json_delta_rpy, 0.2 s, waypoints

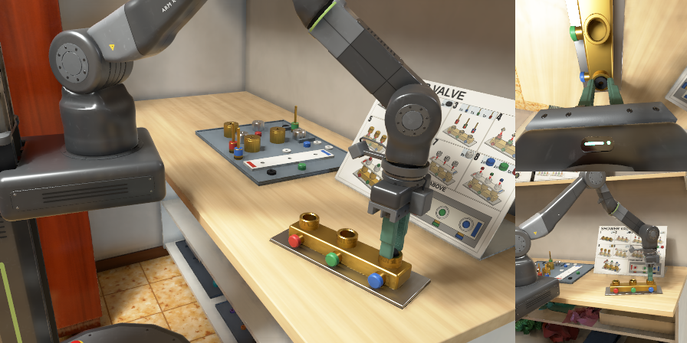R 486 -437 868, 0 0 -100, 90 44 0, 23. Base. Camera 54 -951 1258, 33 86 -38, 94 -34 2

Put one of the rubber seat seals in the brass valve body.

{"arm": {"position": {"x": 0.3, "y": 0.3, "z": -1.0}, "rotation": {"roll": 0.2, "pitch": 0.0, "yaw": 0.0}, "grip": 0.31}, "base": {"forward": 0.1, "left": 0.1, "turn_left": 0.0}}
